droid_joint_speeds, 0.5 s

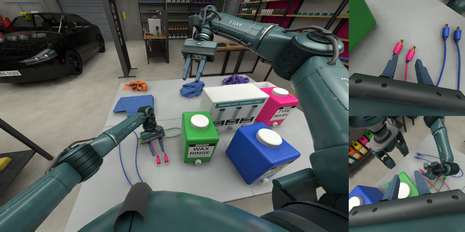R joints 108 32 -97 57 -34 115 -102, 474 -176 418, -54 44 -71, 63 77 0, 35. L joints 60 -4 -67 41 -102 101 -125, 444 -21 54, -52 -11 -85, -22 98 0, 41. Torso joints 473. Base. Head -15 42. Camera 110 -21 588, 72 -19 -67, -25 -97 0

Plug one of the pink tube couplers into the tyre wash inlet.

[0.00, 0.00, 0.00, 0.00, 0.00, 0.00, 0.00, 0.68, -0.14, 0.06, -0.06, 0.11, -0.04, -0.10, -0.01, 0.66, 0.000, 0.000, 0.000, 0.000, 0.00, 0.00]
